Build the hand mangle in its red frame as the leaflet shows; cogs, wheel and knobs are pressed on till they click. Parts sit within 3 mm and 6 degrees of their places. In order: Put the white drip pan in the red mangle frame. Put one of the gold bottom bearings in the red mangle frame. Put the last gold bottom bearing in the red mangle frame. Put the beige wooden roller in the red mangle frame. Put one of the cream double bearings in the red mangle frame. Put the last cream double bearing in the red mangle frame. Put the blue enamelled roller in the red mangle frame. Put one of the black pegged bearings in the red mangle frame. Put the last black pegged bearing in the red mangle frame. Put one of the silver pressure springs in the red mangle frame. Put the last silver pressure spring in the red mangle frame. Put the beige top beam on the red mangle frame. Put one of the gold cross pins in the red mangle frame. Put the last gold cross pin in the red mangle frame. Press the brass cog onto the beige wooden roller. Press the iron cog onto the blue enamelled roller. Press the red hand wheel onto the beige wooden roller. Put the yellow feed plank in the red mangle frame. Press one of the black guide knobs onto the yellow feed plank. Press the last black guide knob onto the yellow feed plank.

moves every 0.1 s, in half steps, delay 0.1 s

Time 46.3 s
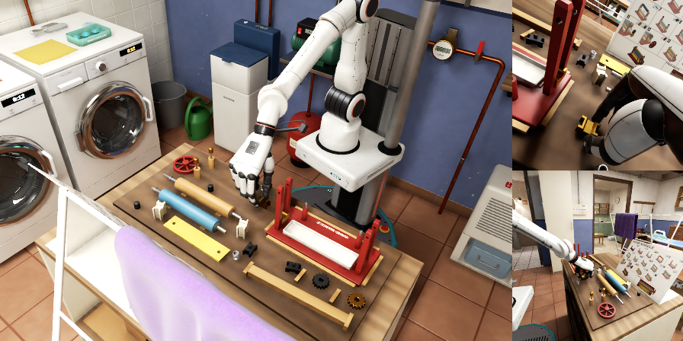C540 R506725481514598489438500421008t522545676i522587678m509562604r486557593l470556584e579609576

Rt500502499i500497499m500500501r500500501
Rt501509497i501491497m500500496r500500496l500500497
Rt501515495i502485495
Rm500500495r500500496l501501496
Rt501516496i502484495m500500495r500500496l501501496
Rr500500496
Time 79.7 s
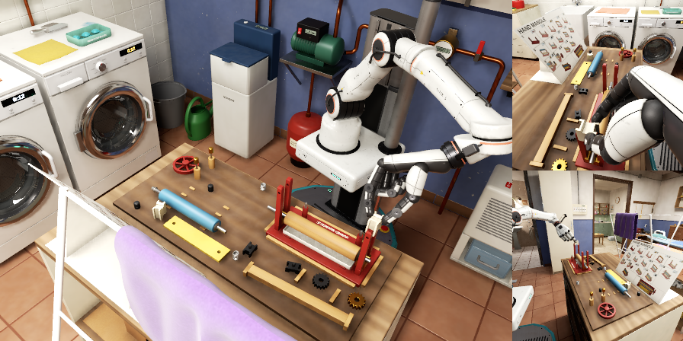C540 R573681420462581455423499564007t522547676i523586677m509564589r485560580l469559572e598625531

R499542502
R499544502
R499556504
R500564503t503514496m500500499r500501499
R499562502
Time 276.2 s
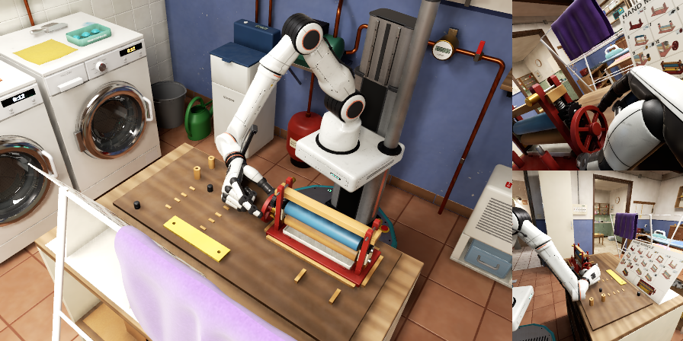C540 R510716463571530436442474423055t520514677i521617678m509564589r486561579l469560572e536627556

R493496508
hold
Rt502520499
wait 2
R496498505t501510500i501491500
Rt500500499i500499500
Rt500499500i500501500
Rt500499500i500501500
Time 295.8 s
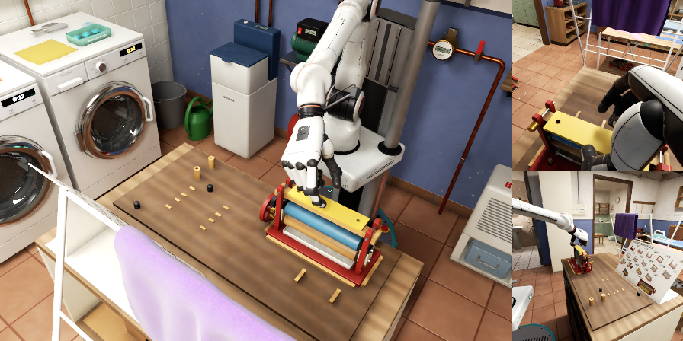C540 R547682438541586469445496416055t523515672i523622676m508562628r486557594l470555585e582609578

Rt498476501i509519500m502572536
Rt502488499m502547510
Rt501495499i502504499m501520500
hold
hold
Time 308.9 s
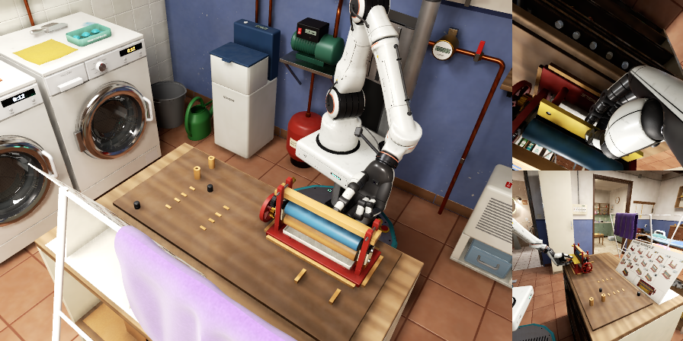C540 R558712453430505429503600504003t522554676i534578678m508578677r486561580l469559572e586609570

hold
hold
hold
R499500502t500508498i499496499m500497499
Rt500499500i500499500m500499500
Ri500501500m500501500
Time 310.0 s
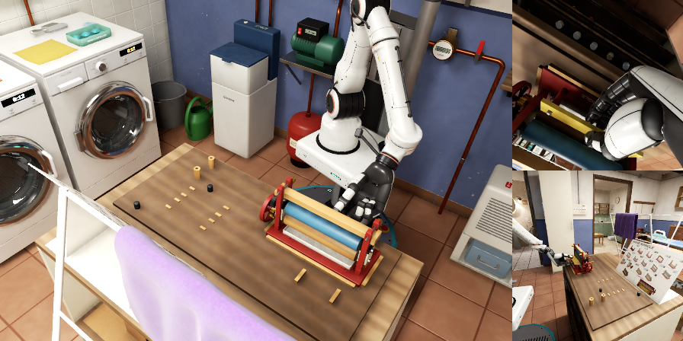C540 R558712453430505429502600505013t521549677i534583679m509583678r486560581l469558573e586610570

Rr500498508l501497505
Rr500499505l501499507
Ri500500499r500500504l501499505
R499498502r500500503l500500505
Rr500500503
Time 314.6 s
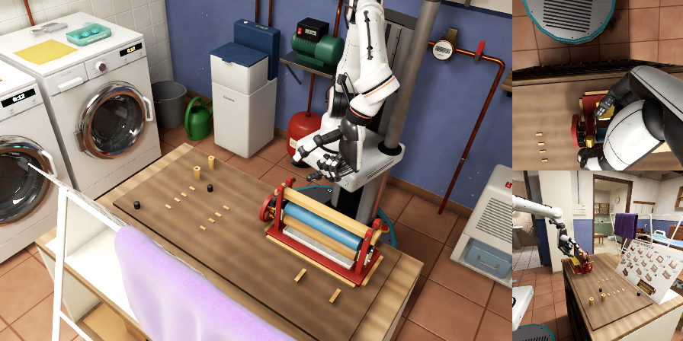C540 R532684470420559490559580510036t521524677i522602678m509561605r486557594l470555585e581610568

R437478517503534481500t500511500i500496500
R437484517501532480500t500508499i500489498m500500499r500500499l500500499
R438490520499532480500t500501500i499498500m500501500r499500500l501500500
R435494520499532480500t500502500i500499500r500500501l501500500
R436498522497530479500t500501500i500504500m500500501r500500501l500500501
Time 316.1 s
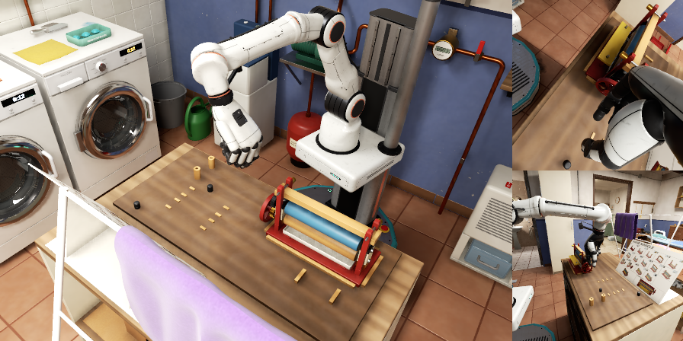C540 R483693488483597520575526440020t522537676i521596678m509562606r486557594l469555584e547621554

R440548527479522487500
R448546524481520489500
R455542522482518490500
R465534520485514493500
R471528515490510496500
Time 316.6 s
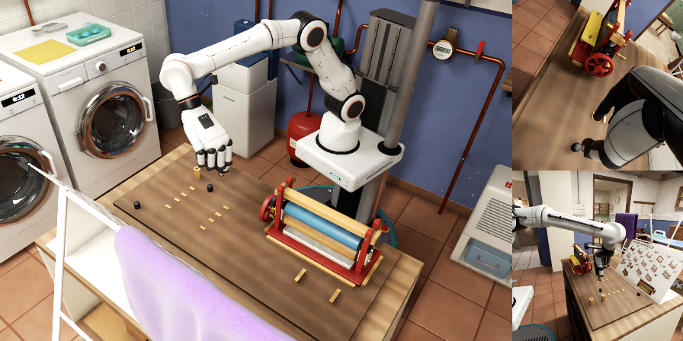C540 R470706493499600505564504423020t522537676i521596678m509562606r486557594l470556584e536626558

R485516508493506499500
hold
hold
hold
hold
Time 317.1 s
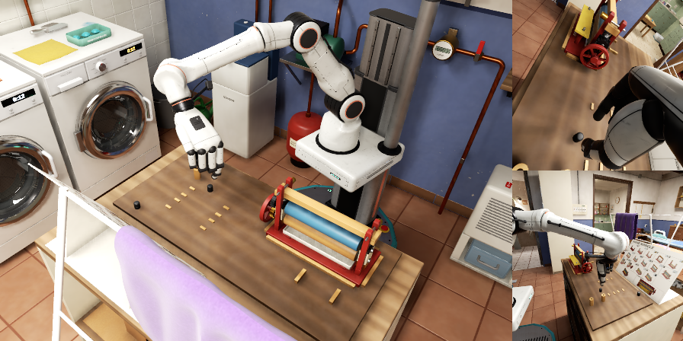C540 R467709495501600500561500421020t522537676i521596678m509562606r486557594l470556584e535626559

hold
R504498501
R506498500
hold
R502500501
hold
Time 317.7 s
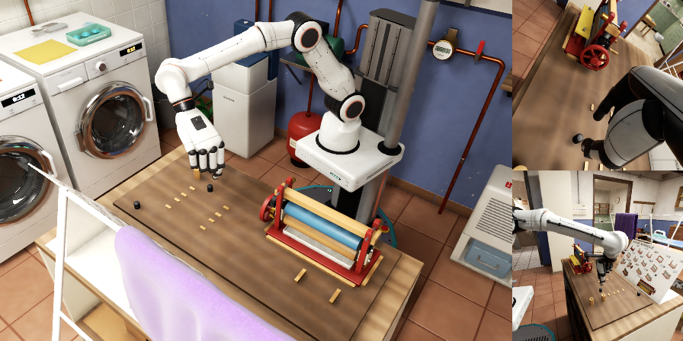C540 R467709494500600500561500421020t522537676i521596678m509562606r486557594l470556584e536626559

hold
R502518501
R499538502t500504499i500497499m500500498r500500498l500500499
R499548502t500502500i500499500m499500500r500500499l500500501
R499544502l500500501
R500536503t500504499i500496499m500500498r500500498l500500498
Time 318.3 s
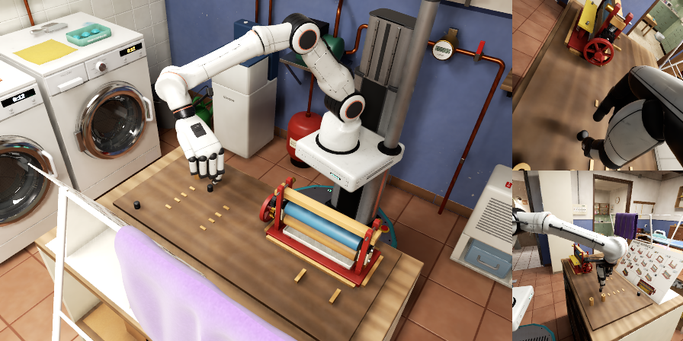C540 R467717494501600501561500421017t522539676i522594678m509562605r486557593l470555585e533628558

R500528503t499500500i499500500m501500500r500500501l501500500
R502524501t500501500i499500500r500500501
R502522501t500504500i500497500m500500498r500501499l500500499
R502514501t500499501i500500501m499500501r500500501l500500501
Rt500501500i500499500m499500501r500500501l501500500
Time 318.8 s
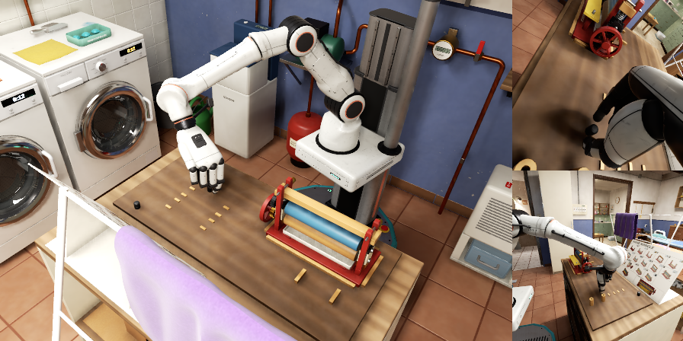C540 R467725495501600501561500421013t522543676i522592677m509562603r486557592l470556584e532629557

Rt500497500i500501500l500500501
Rt500498500
Rt500502500i500498500
Rt500507500i501493500l501500500
Rt500501500i500499500
Rt500504499i500496499m500500498r500500498l501500498
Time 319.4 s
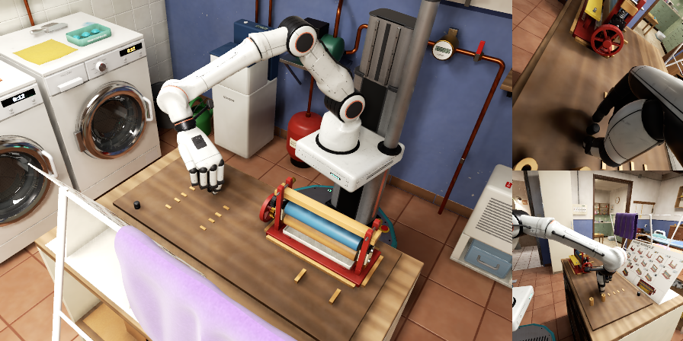C540 R467725495501600500561500421009t522545676i523589678m509561605r486557594l470555585e532629557

Rt500503500i500497500m499500501r499500500l500500499
Rt500502501i500498501
Rt499502501i500498501r500500501l500500501
Rt499500500i500499500
Rt500505498i501494498m500500498r500500499l501500499
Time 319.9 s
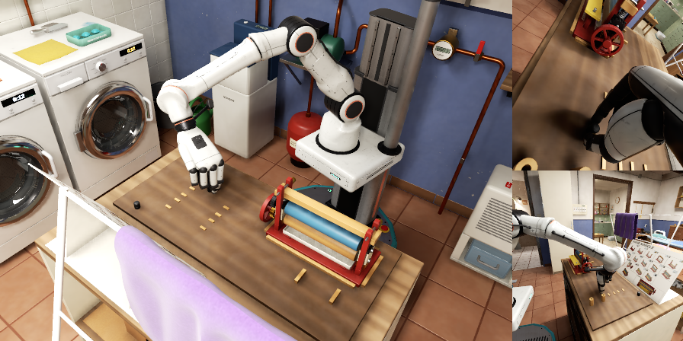C540 R467725495501600500561500421005t521547677i523587679m508561606r486557594l470555584e532629557

Rt500502500i500497500m500501500r500500501l501500500
Rt500503499i500497499m500500499r500500499
Rt501507498i501494498m500500497r500501497l500501497
Rt501510497i501491497m500500495r500500496l501500496
Rm501500495r500500496l501501496
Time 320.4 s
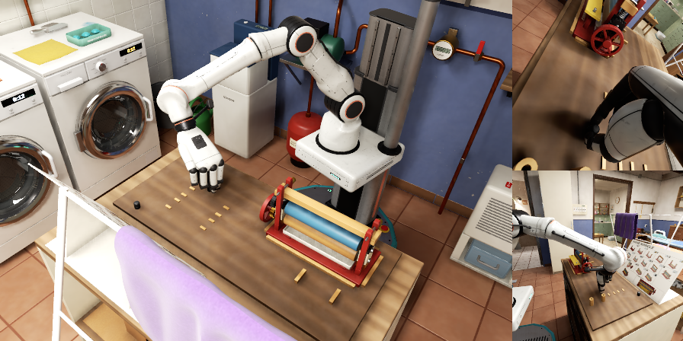C540 R467725495501600500561500421002t521549676i524584678m508562603r486557591l470556582e532629557

Rm501500496r500500496l501501496
Rm501500496r500500496
Rm500500496r500501496l500501497
R502494501m500500496r500501496l500501497
R503470500m500500496r500501496l500501497
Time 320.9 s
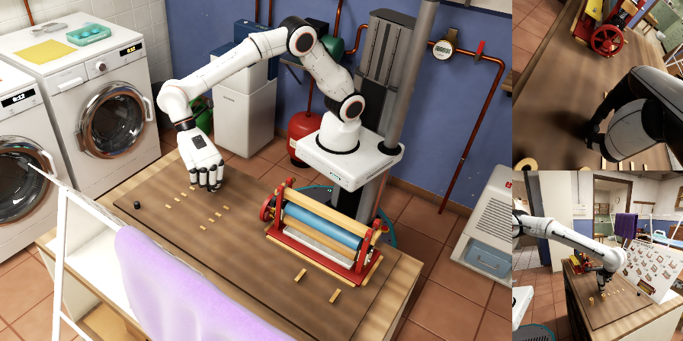C540 R467725495501600500561500421002t521550676i523583678m509562596r486558585l470558577e532629557

R507440498500504500500m500500496r500501496l500501497
R523414488500514500500m500500496l500501497
R542400479500526500500m500501497r499502498
R562398469500538500500
R575406462500546500500
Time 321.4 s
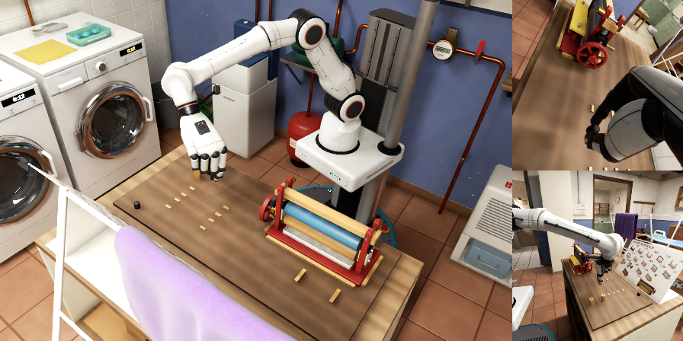C540 R473706491500600500549500413002t521550676i523583678m509563590r486559580l469559572e546619562

R582422457500550500500t501508498m500501499r500502499
R586432456500554500500
R586444456499554502500
R583452456497552500500
R575460459497548500500
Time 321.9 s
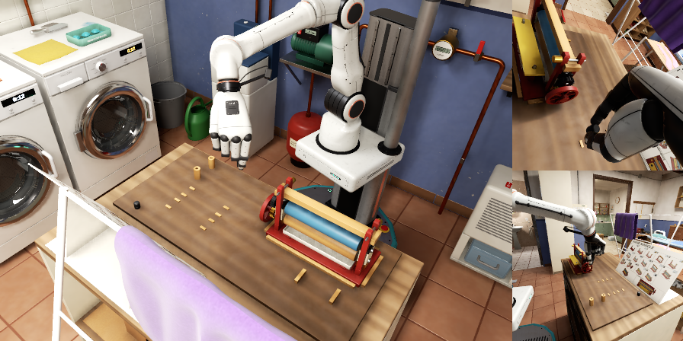C540 R495687479501600501502501400003t521550676i523583678m509564589r486561579l469559572e574610573

R571466461499544502500
R568472464499542502500
R564478466499540502500
R562480469499538502500
R563482467499538502500
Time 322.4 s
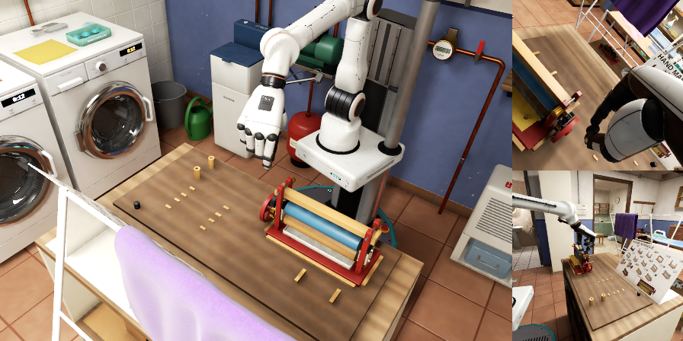C540 R513680468501600501462501408003t521550676i523583678m509564589r486561579l469559572e585609582

R561484466499538502500
R561488466498540499500
R564492466498542499500
R567494463500544500500
R575498456500548500500
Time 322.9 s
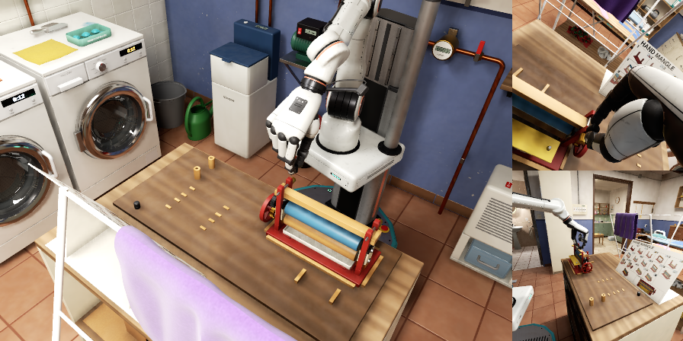C540 R530677458500600500430500429003t521550676i523583678m509564589r486561579l469559572e584609583

R579504455500550500500
R585514454501554498500
R585522454501554498500
R586536453501554498500
R585552454503554497500
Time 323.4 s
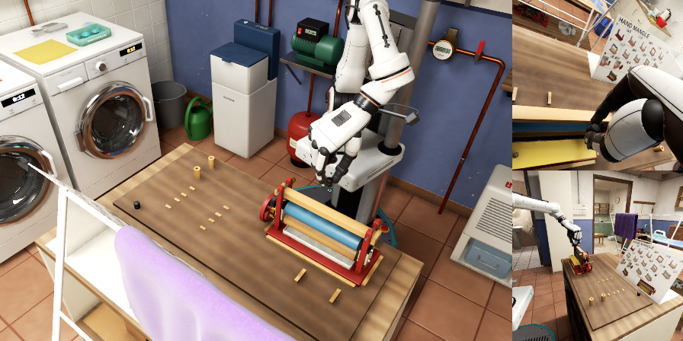C540 R552679446499600499404498471003t521550676i523583678m509564589r486561579l469559572e584611562

R579570457503550497500
R570584462503546497500
R549582474503534497500
R530572484503520497500
R515546495503510497500
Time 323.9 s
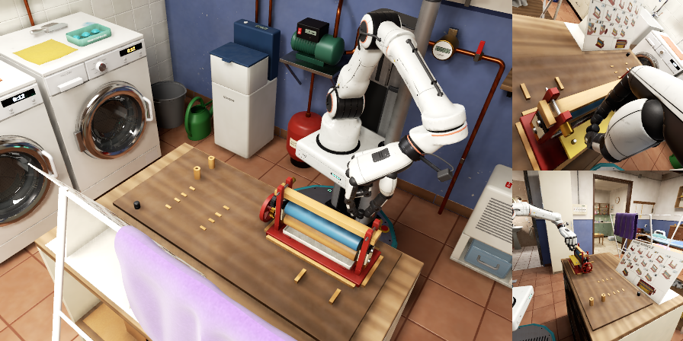C540 R570698435498600500401498510003t521550676i523583678m509564589r486561579l469559572e590620538

R504518501
R500502503
hold
hold
hold
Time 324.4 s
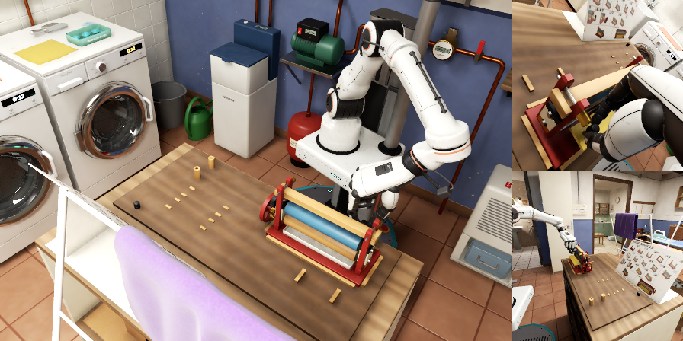C540 R571702435499600501401499513003t521550676i523583678m509564589r486561579l469559572e590621537

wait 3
R497498503
hold
R497498503
hold
hold
R500498503498500499500
R500504503494500498500
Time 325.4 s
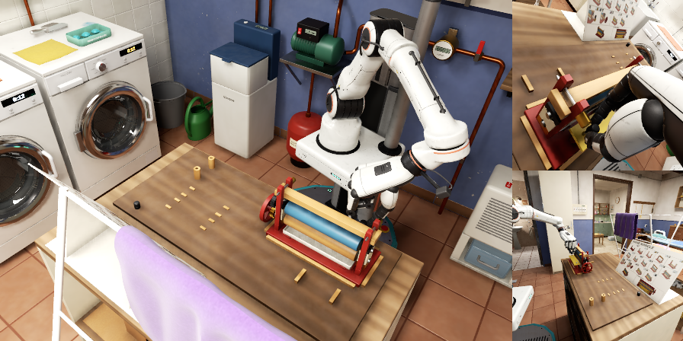C540 R571702435500600501401500513003t521550676i523583678m509564589r486561579l469559572e590620537

R499508502493500496500
R499506502495500496500
R499502502
hold
hold
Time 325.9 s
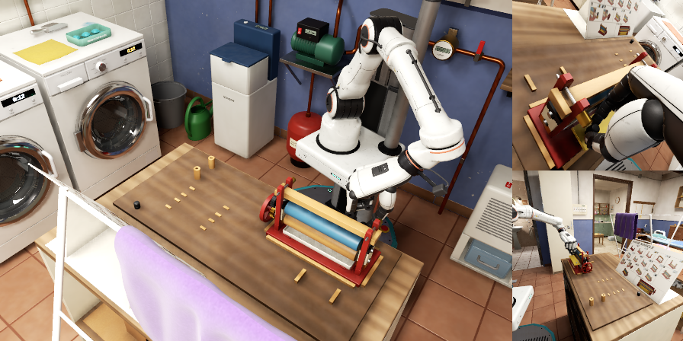C540 R571704435502600497401502513003t521550676i523583678m509564589r486561579l469559572e589619539

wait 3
R500502503
R500506503
R499508502
R499508502
hold
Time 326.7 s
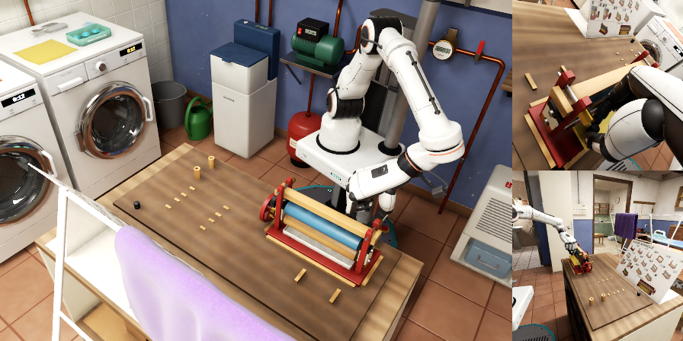C540 R571706435502600497401502513003t521550676i523583678m509564589r486561579l469559572e589620538

hold
hold
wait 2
R500504503499500502500t502514496i502486496m500499501r500500501l500500501
R500510503t502520494i502480493
R502512501499500502500i503480492r499500500
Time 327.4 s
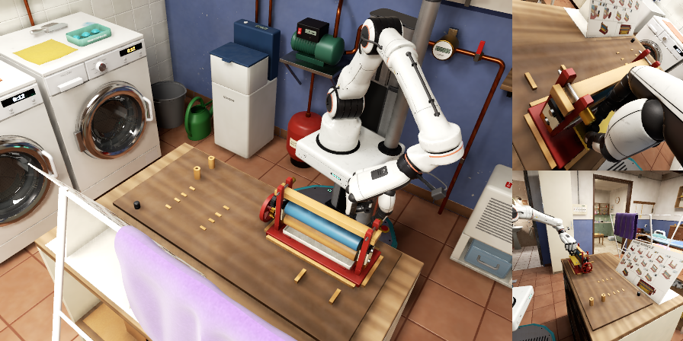C540 R571707435501600497401502513002t521550676i523583678m509563590r486561580l469559573e590620538

R502510501499500502500t502521493i503479492l501500500
R500516503500500503500m500501499
R500520503500500503500
hold
hold
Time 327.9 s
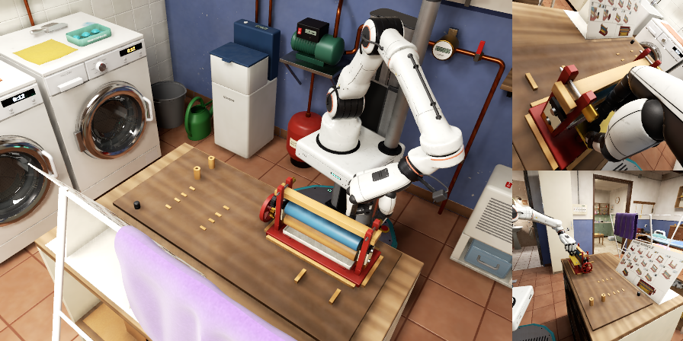C540 R571708435499600495401500513002t520551676i522583677m509564589r485561580l469559573e590620538

R500510503
R500502503
R500496503
R500490503
R500490503
hold
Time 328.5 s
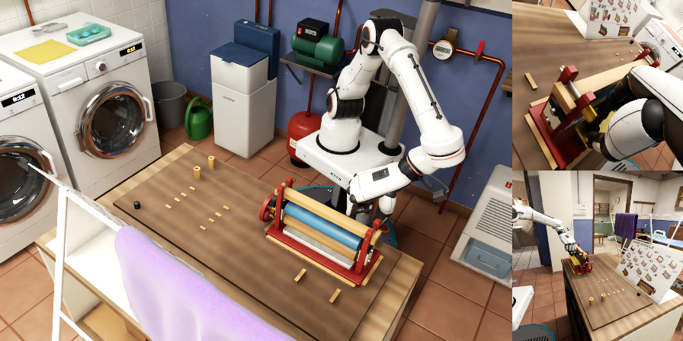C540 R571708435499600496401500513002t521551676i522583678m509564589r485561580l469559573e590620538

hold
Rt501511497i502489497
Rt500500499i500499500l500500501
Rt500499500i500501500l500500501
Rt500499500i500501499l501500500
Rt500498500i500502499l501500500
Rt500498500i499502500
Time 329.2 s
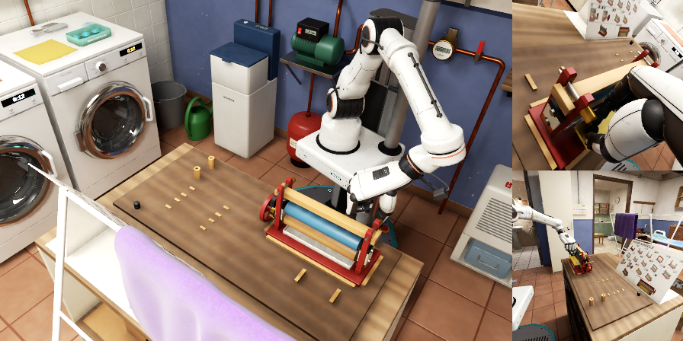C540 R571707435499600496401500513005t520548676i522585678m509564589r485561580l469559573e590620538

Rt501491500i499509500m500498506r501497504l501498503
Rt501490500i499509500m500499505r500498504l500499505
Rm499498510r500498509l501498507
Rm499500506r500499507
Ri500501501m500501506r500499507
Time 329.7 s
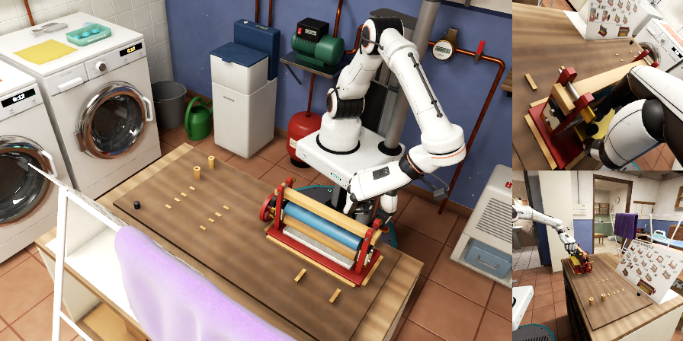C540 R571707435499600496401500513019t521538676i521596678m509562598r486558588l469557579e590620538

Rt500499501m500501505r500500503l500500502
Rm500500503r500500503l500500502
Rm500500503l501500502
Rl501500502
R499496502m500500502l501499501
R499482502l500499501
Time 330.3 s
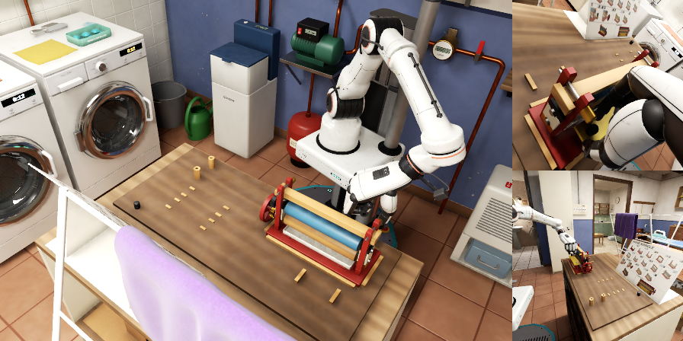C540 R571707435499600496401500513021t521537677i522597679m509562604r486558594l470556584e590620538

R497456503
R492428506
R482412508
R462406510500502500500
R439412516500504500500
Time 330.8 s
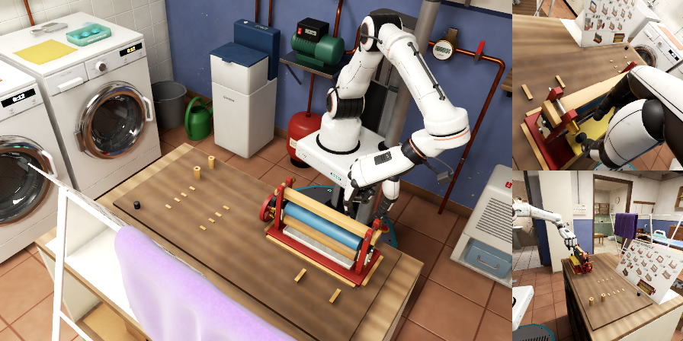C540 R568691435499600496401500513021t521537677i522596679m509562605r486557594l469555584e588618542

R414428523501504498500
R394444527503506500500
R384462530502506501500
R380478531502506501500
R376490533502506501500
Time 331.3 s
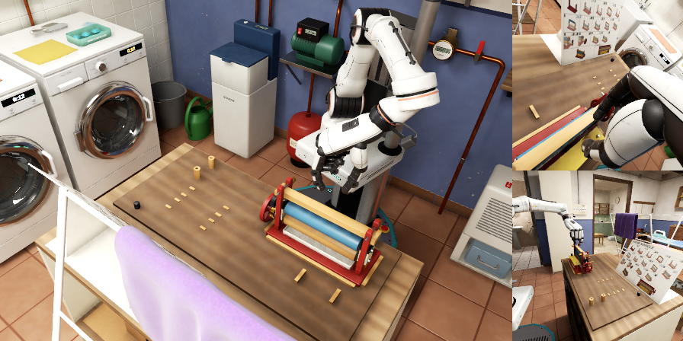C540 R542675442500600497402501517021t521537677i522596679m509562605r486557594l469555584e581615547

R376498533500506503500
R373506533500506503500
R376514533500506503500
R375520532500508503500
R376524533500508503500
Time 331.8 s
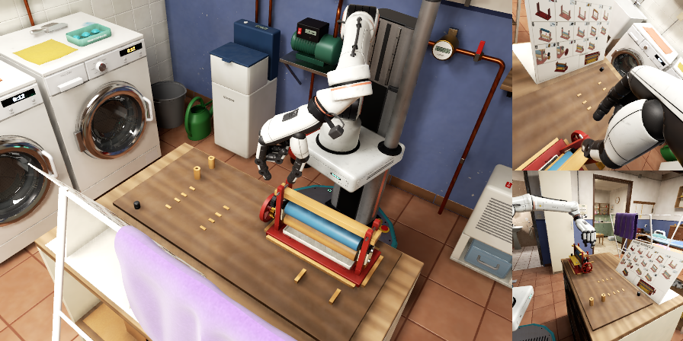C540 R509677450500600498403501523021t521537677i522596679m509562605r486557594l469555584e572616548

R378528534500506503500
R379530533500506503500
R377534531500506503500
R382536530500506503500
R383540531500506503500
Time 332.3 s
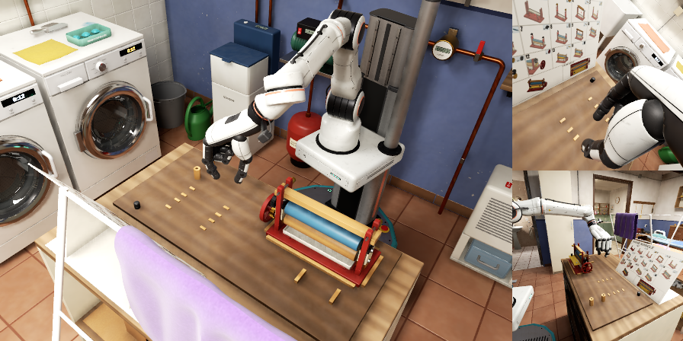C540 R476685459501600499404501528021t521537677i522596679m509562605r486557594l469555584e561620543

R383542531500506503500
R384544529499506504500
R384548529499506504500
R387550529500506503500
R384554529500506503500
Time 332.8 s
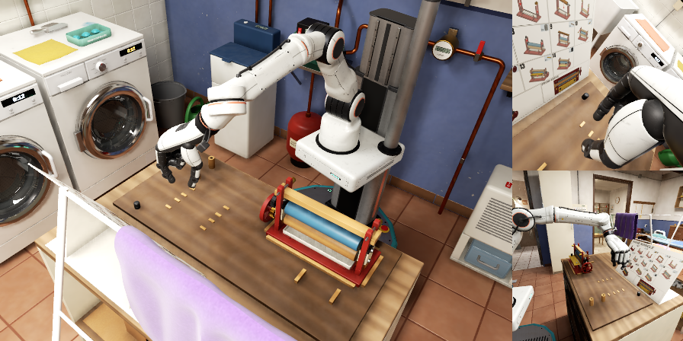C540 R444697467501600500406501533021t521537677i522596679m509562605r486557594l469555584e544631537

R389556528
R396556526497504503500
R409550522499506504500
R432540518
R457526510500502503500
